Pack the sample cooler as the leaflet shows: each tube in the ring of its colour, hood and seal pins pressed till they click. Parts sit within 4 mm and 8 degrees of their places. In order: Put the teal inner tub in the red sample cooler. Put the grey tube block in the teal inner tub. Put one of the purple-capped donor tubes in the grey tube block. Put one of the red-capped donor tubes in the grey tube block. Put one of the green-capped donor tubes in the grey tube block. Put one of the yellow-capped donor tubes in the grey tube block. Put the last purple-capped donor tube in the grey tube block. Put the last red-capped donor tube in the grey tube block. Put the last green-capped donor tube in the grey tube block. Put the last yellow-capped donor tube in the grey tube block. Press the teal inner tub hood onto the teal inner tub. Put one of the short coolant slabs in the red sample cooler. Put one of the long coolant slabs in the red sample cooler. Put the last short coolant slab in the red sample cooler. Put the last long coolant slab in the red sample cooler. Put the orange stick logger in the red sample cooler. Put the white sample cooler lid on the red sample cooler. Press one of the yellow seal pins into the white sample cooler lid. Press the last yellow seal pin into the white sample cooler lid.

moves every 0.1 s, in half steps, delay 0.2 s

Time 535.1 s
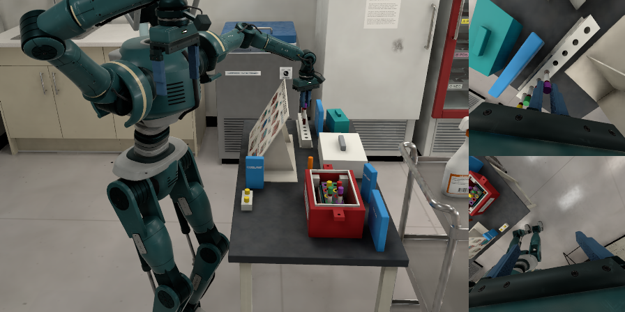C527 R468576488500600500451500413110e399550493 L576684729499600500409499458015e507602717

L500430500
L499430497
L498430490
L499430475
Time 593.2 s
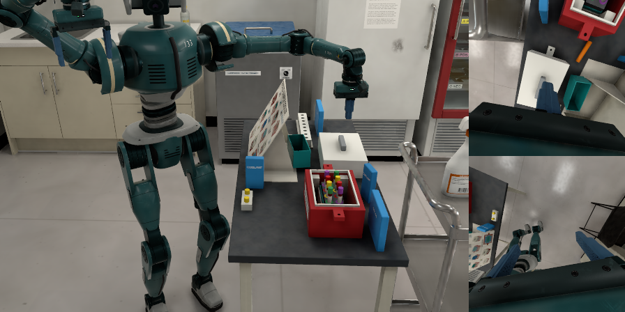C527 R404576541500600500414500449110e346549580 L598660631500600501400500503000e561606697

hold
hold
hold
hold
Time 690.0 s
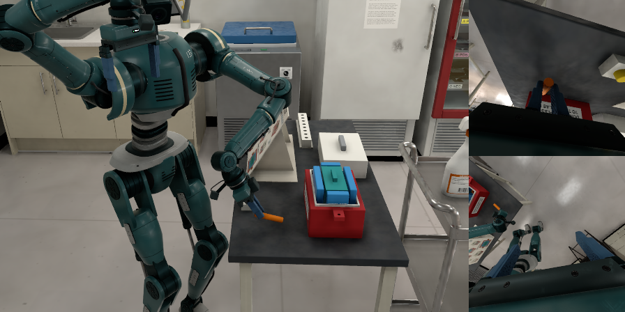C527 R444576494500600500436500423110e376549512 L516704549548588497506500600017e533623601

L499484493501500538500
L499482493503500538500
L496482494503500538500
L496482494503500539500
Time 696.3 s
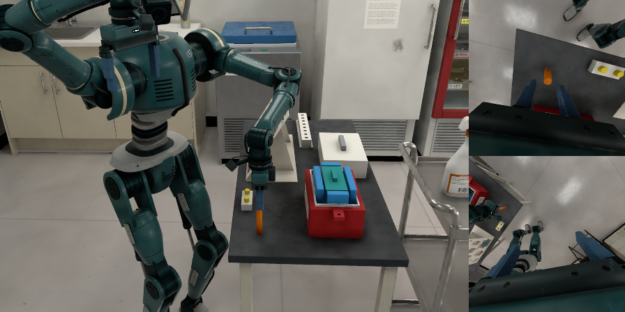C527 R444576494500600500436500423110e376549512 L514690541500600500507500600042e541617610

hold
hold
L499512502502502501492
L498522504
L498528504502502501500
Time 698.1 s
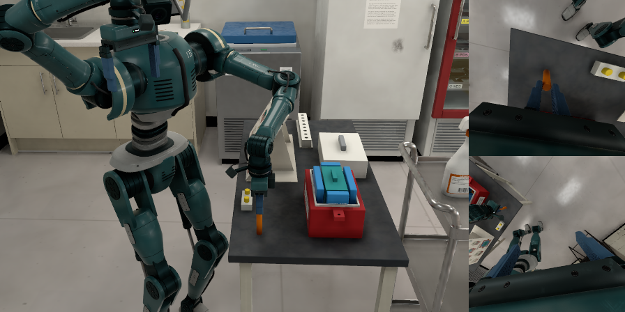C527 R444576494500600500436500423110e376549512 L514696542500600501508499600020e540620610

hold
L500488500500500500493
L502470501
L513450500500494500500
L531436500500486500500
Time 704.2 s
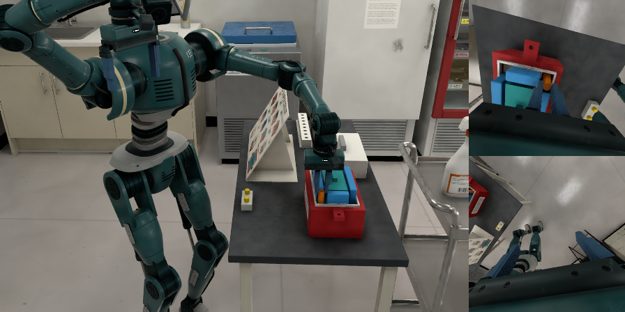C527 R444576494500600500436500423110e376549512 L560681543500600500400500509017e545613616

hold
L500488500501500498520
L501468503
L508450520
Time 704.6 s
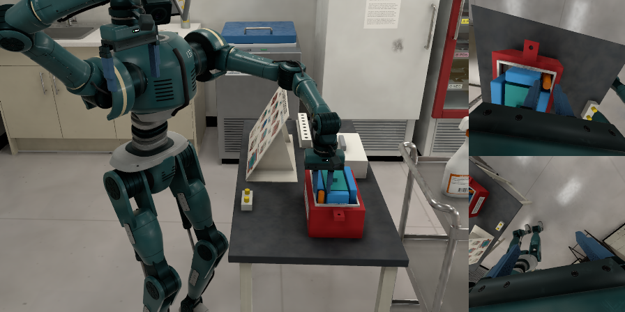C527 R444576494500600500436500423110e376549512 L560681543499600500400499509032e545613616

L518444549
L527456579e532466579
L535478599e530476596
L538498607e523494601
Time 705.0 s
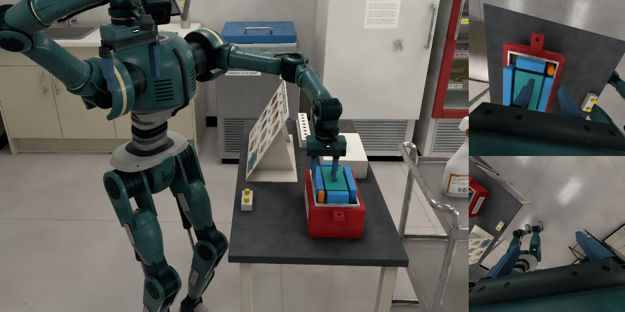C527 R444576494500600500436500423110e376549512 L563671550500600500400500509048e548608622

L539510609e515504604
L538516611e508506600
L541514610e501504595
L539514609e495498594
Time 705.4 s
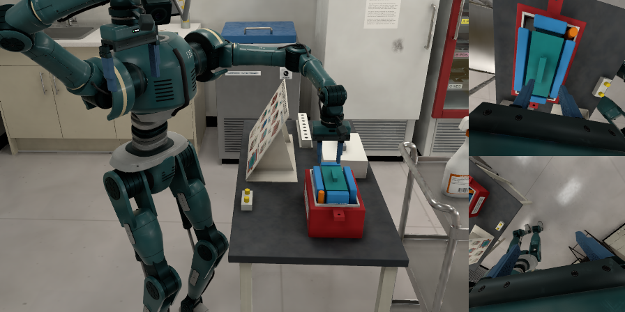C527 R444576494500600500436500423110e376549512 L571670572500600500400500509048e553606643

L539516609
L539514609502502501500
L539512609
L539514609
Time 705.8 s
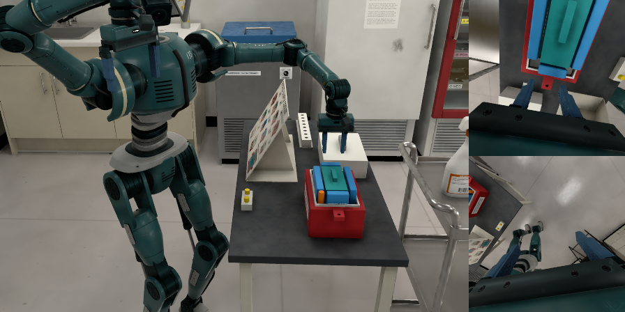C527 R444576494500600500436500423110e376550512 L579673595500600500400500509048e552606662

L539514609
L539514609500500500500
L539514609
L539516609
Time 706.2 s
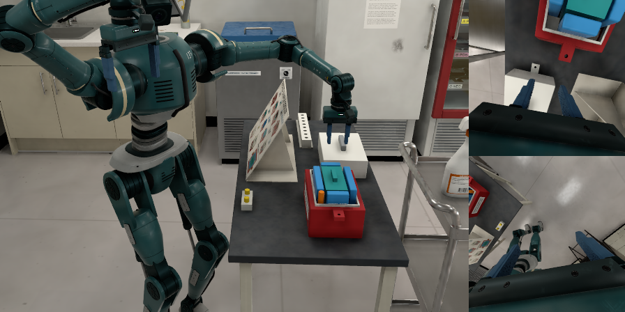C527 R444576494500600500436500423110e377550512 L588676618500600500400500510048e548607678

L539516609500502500500
L538518607
L534526600e485494526
L526534576e492500512
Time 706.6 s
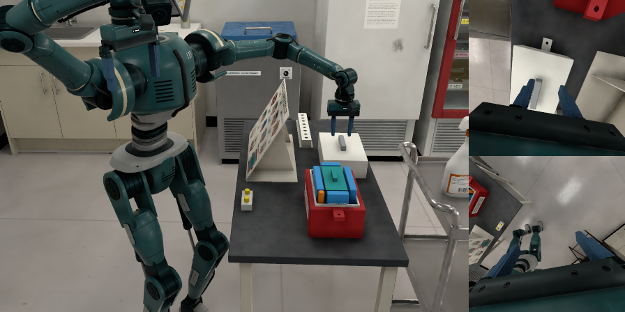C527 R444576494500600500436500423110e377550512 L596679640500600500401500510048e543607689

L518536545
L508532520
L502516505
L500504500
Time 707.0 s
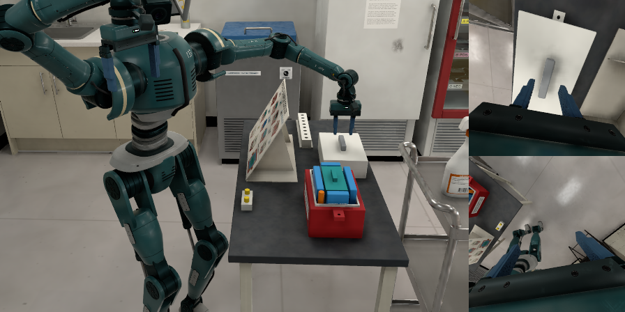C527 R444576494500600500436500423110e376549512 L601686654499600499401500510048e540608693

hold
hold
hold
L500520500502500501493
L501538503
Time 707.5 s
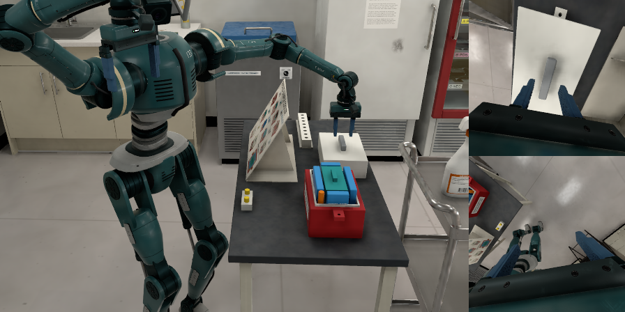C527 R444576494500600500436500423110e376549512 L601688654500600500401500510048e540608692

L501546503
L501538503500500500495
L500522500
L500508500
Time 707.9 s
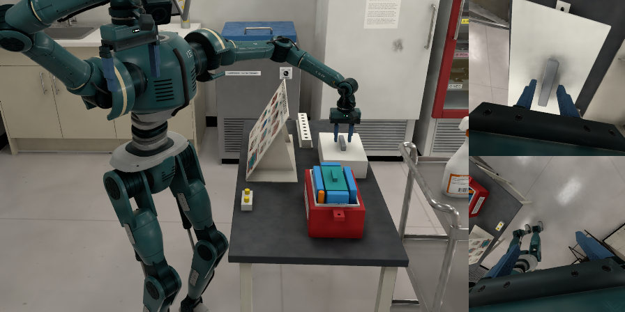C527 R444576494500600500436500423110e376549512 L601695655499600501401499510037e542610690

hold
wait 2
L500500500500500500464
hold
hold
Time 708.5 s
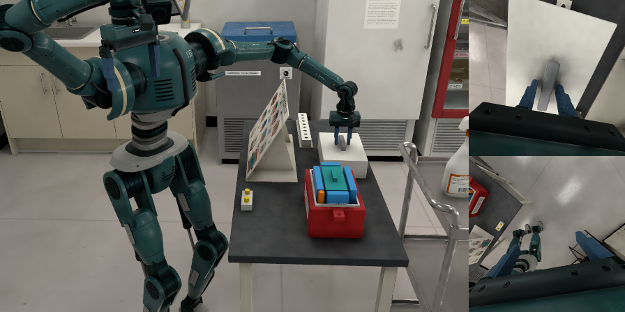C527 R444576494500600500436500423110e376549512 L601697655499600501401499510036e542611690

hold
hold
hold
L500488500
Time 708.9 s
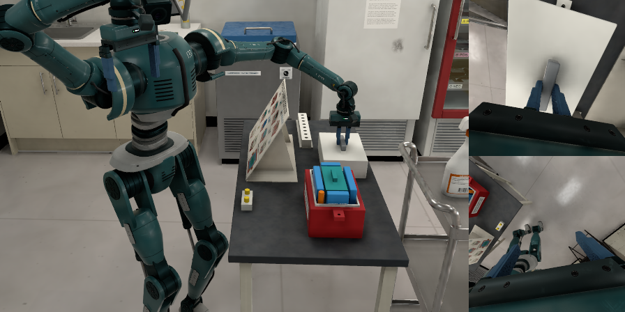C527 R444576494500600500436500423110e376549512 L601697655499600500401499510020e542611690

L500470500
L497444487
L490420470
L486406453498500499500
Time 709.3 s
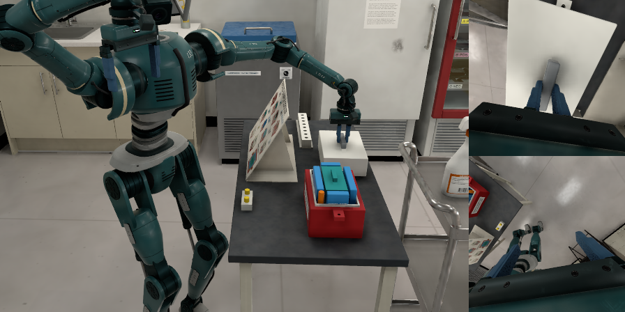C527 R444576494500600500436499423110e376549512 L601693655499600501401499510020e542610690

L484404443
L482406437
L482406435500498500500
L481410436e513478482
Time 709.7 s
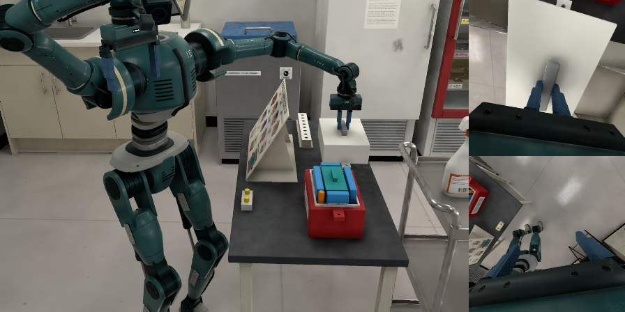C527 R444576494500600500436499423110e376549512 L598674645500600500401499510020e541606692

Re498500499 L481420439e514476476
L480438429
L474462413
L472476401
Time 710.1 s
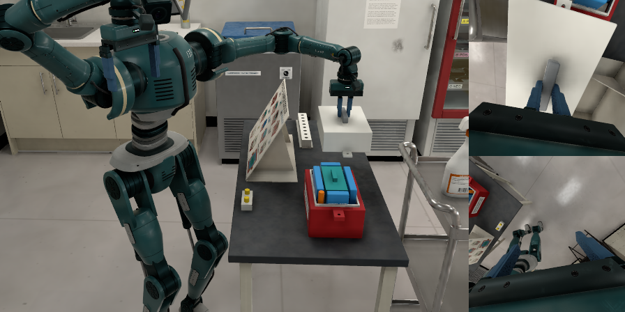C527 R444576494500600500436499423110e376549512 L594657632500600501400500509020e543602688

L470480395
L467480392498500499500
L467484392e523486424
L467484392
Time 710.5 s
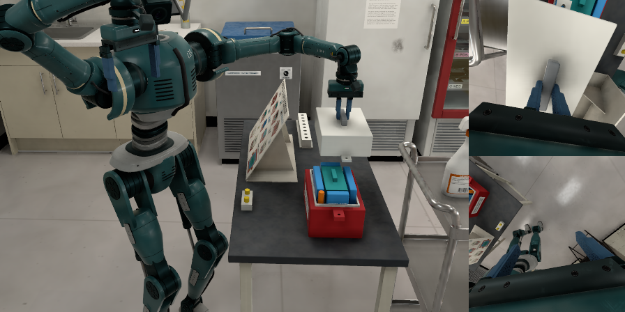C527 R444576494500600500436499423110e376549512 L588652611500600501400499509020e548600677

L469482393
L467484392498498499500
L466490393
L469502397
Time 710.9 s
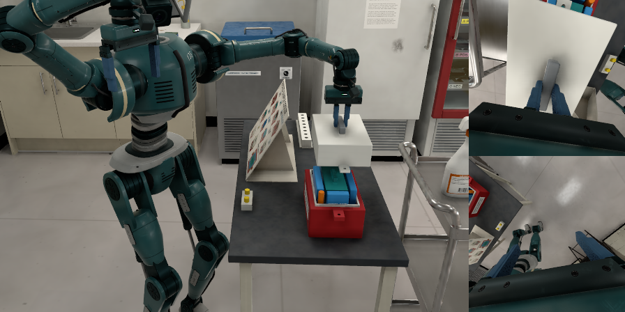C527 R444576494500600500436499423110e377550512 L581649589500600501400500509020e552598661

L473522403
L479544427
L487562460
L496564487
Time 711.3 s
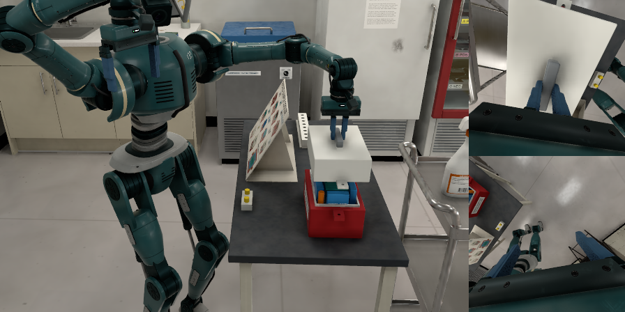C527 R444576494500600500436500423110e377550512 L575652568500600500400500508020e553598642

L500554500
L502532501
L500514500
hold
